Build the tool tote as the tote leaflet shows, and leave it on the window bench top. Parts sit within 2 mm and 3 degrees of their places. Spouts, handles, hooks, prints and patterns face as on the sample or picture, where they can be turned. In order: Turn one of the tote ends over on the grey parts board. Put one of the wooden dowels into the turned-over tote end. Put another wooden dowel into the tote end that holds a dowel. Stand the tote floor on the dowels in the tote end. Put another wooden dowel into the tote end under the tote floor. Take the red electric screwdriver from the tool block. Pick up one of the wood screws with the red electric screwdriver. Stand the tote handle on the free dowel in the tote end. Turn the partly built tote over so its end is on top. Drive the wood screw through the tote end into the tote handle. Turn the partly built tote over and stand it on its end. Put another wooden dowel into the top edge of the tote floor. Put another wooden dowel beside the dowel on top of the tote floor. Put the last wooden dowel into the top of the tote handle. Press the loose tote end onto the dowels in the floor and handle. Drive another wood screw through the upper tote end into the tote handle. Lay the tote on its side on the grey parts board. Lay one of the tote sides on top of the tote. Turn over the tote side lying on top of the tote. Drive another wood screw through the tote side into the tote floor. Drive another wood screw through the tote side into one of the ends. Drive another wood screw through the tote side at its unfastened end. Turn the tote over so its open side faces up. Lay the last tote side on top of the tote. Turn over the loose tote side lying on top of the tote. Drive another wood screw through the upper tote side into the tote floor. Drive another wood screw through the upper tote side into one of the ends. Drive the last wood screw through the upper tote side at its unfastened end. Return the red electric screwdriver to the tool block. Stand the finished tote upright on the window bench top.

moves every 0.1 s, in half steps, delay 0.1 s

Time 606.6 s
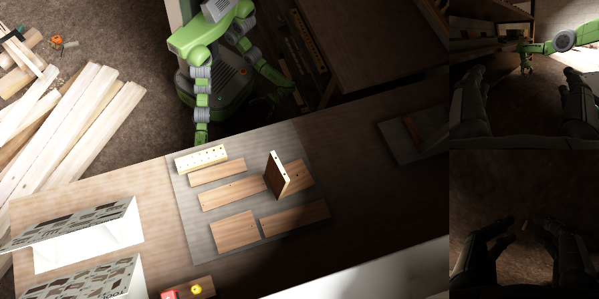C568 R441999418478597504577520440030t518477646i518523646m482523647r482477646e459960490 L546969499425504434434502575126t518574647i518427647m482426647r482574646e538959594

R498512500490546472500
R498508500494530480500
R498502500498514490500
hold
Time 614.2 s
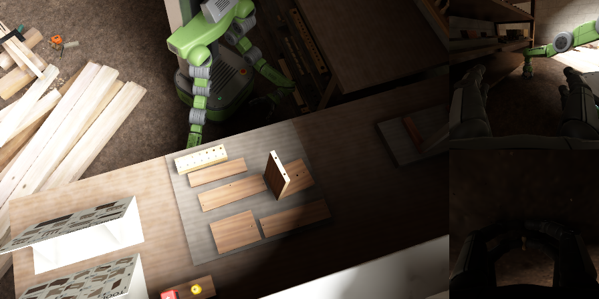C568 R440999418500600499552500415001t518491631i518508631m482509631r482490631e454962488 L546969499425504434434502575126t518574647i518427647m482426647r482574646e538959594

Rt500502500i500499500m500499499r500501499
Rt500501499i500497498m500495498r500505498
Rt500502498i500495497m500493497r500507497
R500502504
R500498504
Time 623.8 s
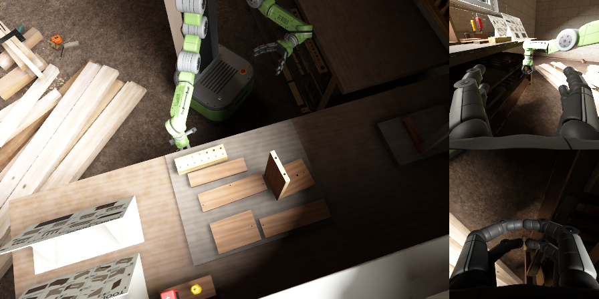C568 R441913418500600500552500415000t518492630i518505630m482509631r482491631e455835493 L546845499425504434434502575126t518574647i518427647m482426647r482574646e538835594

R498464502e500466500 L500466504e500466500
R498462502e500466500 L500462502e500466500
R500464502e500466500 L500464502e502466498
R500466502e500466500 L500466502e502466498
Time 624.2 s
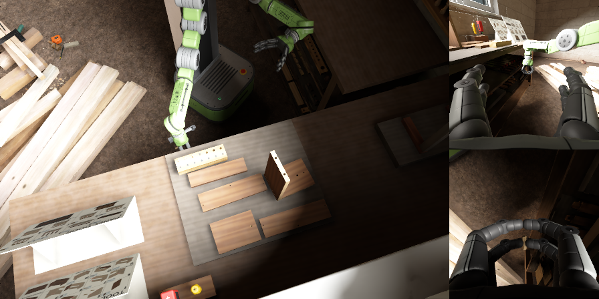C568 R440907418500600500552500415000t518492630i518505630m482509631r482491631e455827492 L546839499425504434434502575126t518574647i518427647m482426647r482574646e538828594

R500464502e500466500 L500466502e500466500
R500464502e500466500 L500466502e500466500
R500462502e500466500 L498464502e500466500
R500466502e500466498 L498466504e500468500
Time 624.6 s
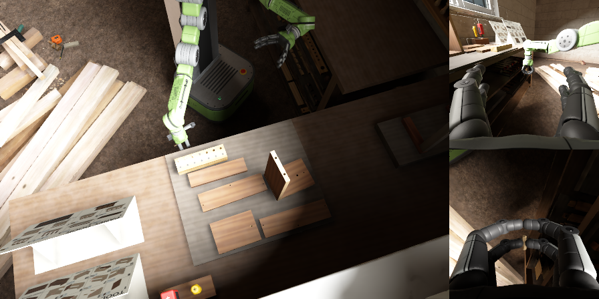C568 R440900418500600500552500415000t518492630i518505630m482509631r482491631e455820493 L546831499425504434434502575126t518574647i518427647m482426647r482574646e538821594

R500464502e500466498 L500464504e500468500
R500466502e500468498 L500468502e502468498
R500466502e500468500 L500466502e502468498
R500466502e500468498 L500466502e500468498
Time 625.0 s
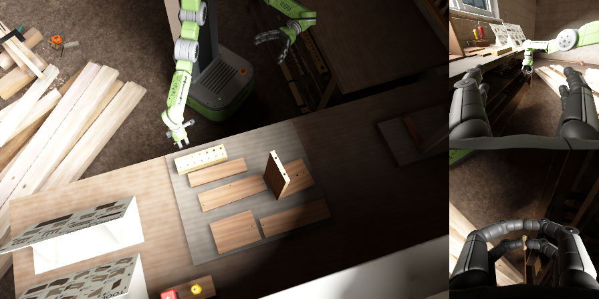C568 R440892418500600500552500415000t518492630i518505630m482509631r482491631e455813493 L546823499425504434434502575126t518574647i518427647m482426647r482574646e538814594

R500466502e500468498 L500466502e500466500
R500466502e500468498 L500468502e500466500
R500466502e500468498 L500466504e500468500
R500466502e500468500 L500466504e500468500
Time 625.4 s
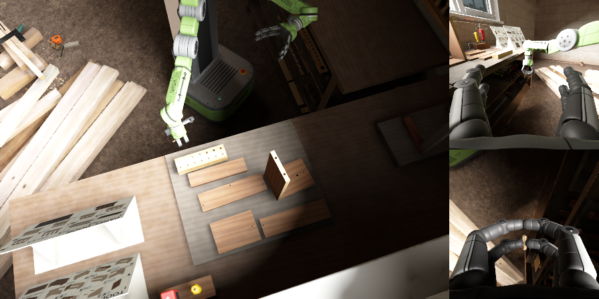C568 R440886418500600500552500415000t518492630i518505630m482509631r482491631e455806492 L546817499425504434434502575126t518574647i518427647m482426647r482574646e538807594

R500466502e500468500 L500466502e500468500
R500466502e500468498 L500468502e500468498
R500466502e500468498 L500468502e500468498
R500468502e500470498 L500470504e502468498
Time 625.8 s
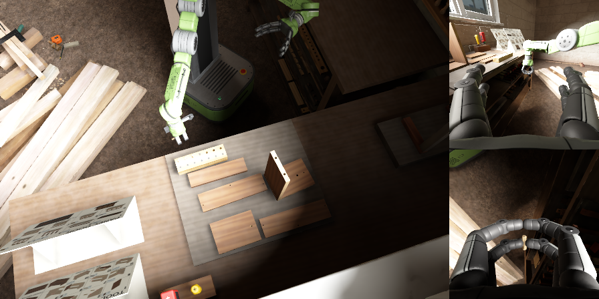C568 R441878418500600500552500415000t518492630i518505630m482509631r482491631e455800492 L546810499425504434434502575126t518574647i518427647m482426647r482574646e538800594

R498476502e500472498 L498476504e502470498
R498484502e498476496 L498486502e502478498
Re500490498 L500494502
Re500498498 Le502498498
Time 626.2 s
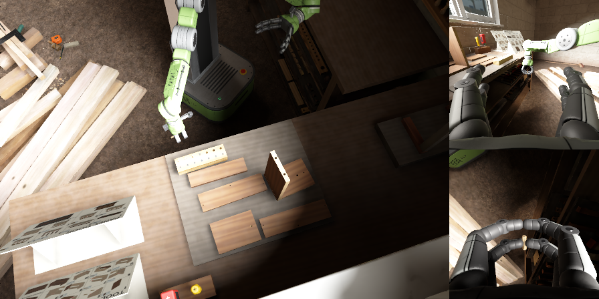C568 R440874418500600500552500415000t518492630i518505630m482509631r482491631e455794492 L546805499425504434434502575126t518574647i518427647m482426647r482574646e538794594

hold
hold
hold
R516492506500502498500 L512498510500496500500
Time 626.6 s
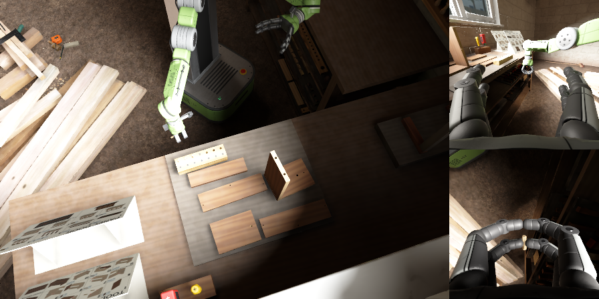C568 R440873418500600500552500415000t518492630i518505630m482509631r482491631e455793492 L546805499425504434434502575126t518574647i518427647m482426647r482574646e538794594

R538484511502504494500 L530498519500490500500
R568472515506506488500 L557498531500484500500
R590462520510510482500 L579498541500478500500
R606458524512514478500 L591498550500474500500
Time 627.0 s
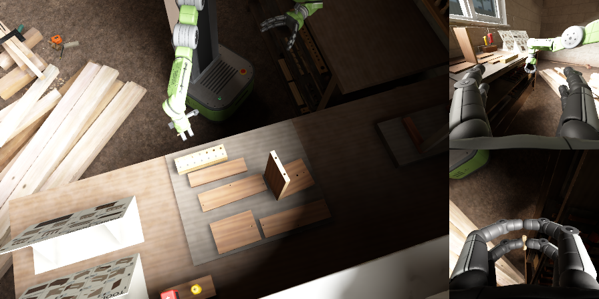C568 R451870420506600503549500413000t518492630i518505630m482509631r482491631e457792493 L555805503431504428428502569126t518574647i518427647m482426647r482574646e538794596

R612456526514514474500 L593498550500472500500
R614456526514514472500 L591498548500472500500
R616456524515516470500 L585498546500474500500
R616458526513516470500 L573498539500478500500
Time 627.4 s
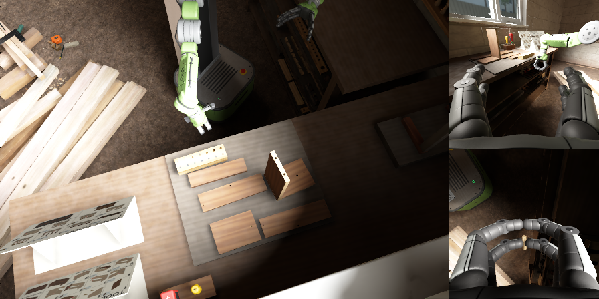C568 R475861425523597510540500408000t518492630i518505630m482509631r482491631e461787495 L575805513447504415415502553126t518574647i518426647m482426647r482574646e540794600

R616456526511516470500 L559498531500482500500
R614456526511516468500 L544498523500486500500
R614456526511516468500 L532498519500488500500
R614458526509514468500 L522498512
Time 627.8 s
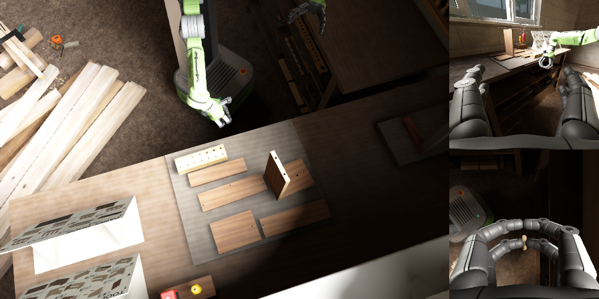C568 R497853430541590513530500405000t518492630i518505630m482509631r482491631e465783497 L586805518457504410410502544126t518574647i518426647m482426647r482574646e542794602

R614458526509514468500 L514500508500496500500
R614458526507516468500 L506500506
R616458526507516466500
R616458526507516466500
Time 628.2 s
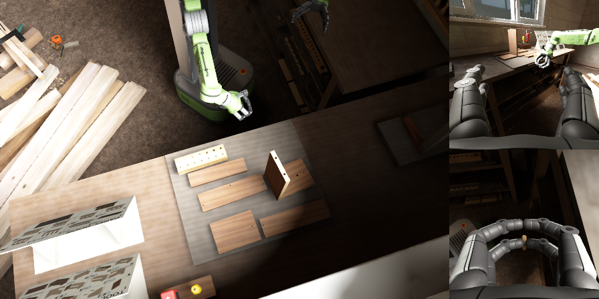C568 R524843435563577512518500402000t518492630i518505630m482509631r482491631e468782502 L590805520460504408408502540126t518574647i518427647m482426647r482574646e543794602

R616456526505516466500
R614458528503516466500
R614456528501516464500
R614456526501516464500
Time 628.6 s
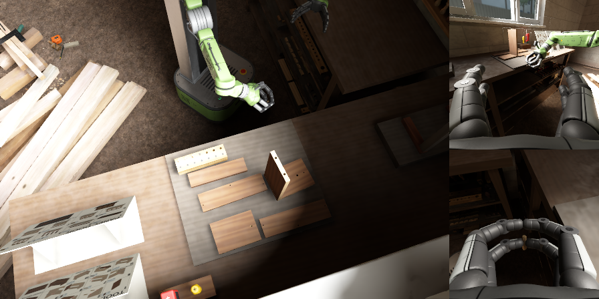C568 R549834440580560506507500400000t518492630i518505630m482509631r482491631e471784507 L590805520460504408408502540126t518574647i518427647m482426647r482574646e543794602

R614456528501516464500
R614458528499518464500
R612456528499518464500
R610456528497518464500
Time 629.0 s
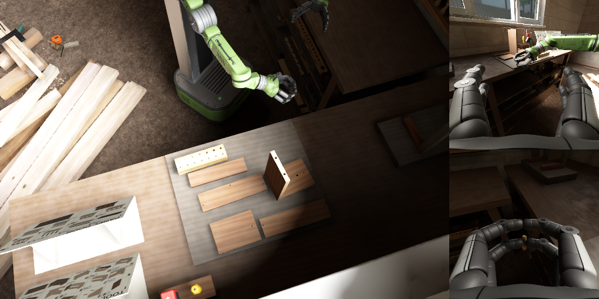C568 R571826445591541497497500400000t518492630i518505630m482509631r482491631e474787511 L590805520460504408408502540126t518574647i518427647m482426647r482574646e543794602

R608456528497516464500
R594464526497514468500
R580466519496514472500 L498498500
R560474515496512480500
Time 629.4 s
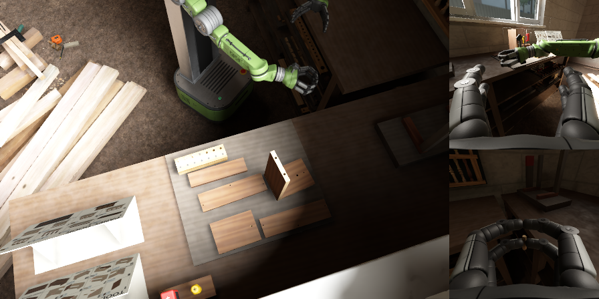C568 R595816450598516485485500401000t518492630i518505630m482509631r482491631e479792513 L590805520460504408408502540126t518574647i518427647m482426647r482574646e543794602

R544480513496508486500
R526486508498504490500
R516490504498502494500
hold
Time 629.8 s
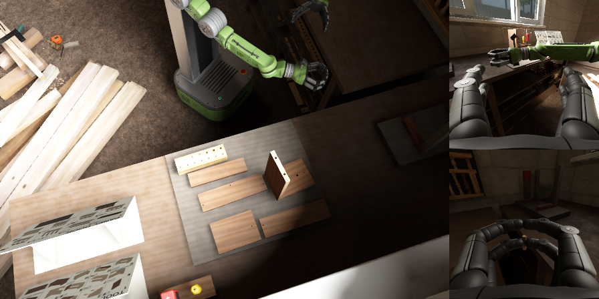C568 R604812452598507480480500402000t518492630i518505630m482509631r482491631e484795513 L590805520460504408408502540126t518574647i518427647m482426647r482574646e542794602

hold
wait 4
R496498502 L498498500
hold
hold
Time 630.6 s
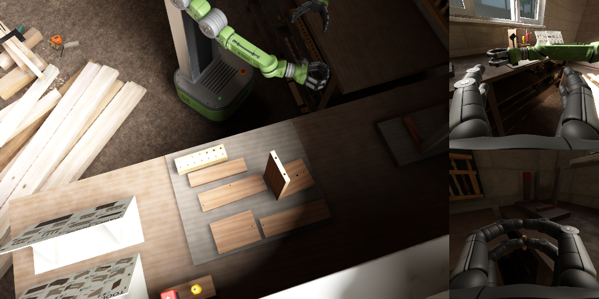C568 R605812452598506480480500402000t518492630i518505630m482509631r482491631e484796513 L590805520460504408408502540126t518574647i518427647m482426647r482574646e543794602

hold
B502500497
B509500488
B520500476
B531500463
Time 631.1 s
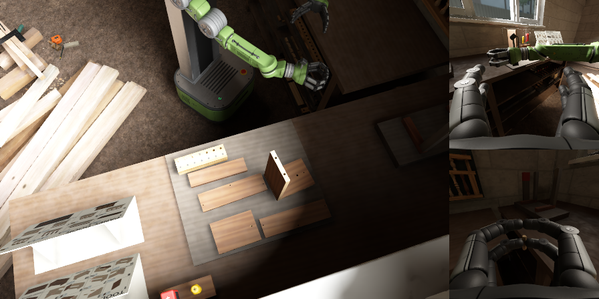C568 R603811451597506478478500402000t518492630i518505630m482509631r482491631e484796512 L590804518459504409409502541126t518574647i518427647m482426647r482574646e544794600

L504504492500500500500 B540500453
B546500444
R502502496 B551499438
B553499434
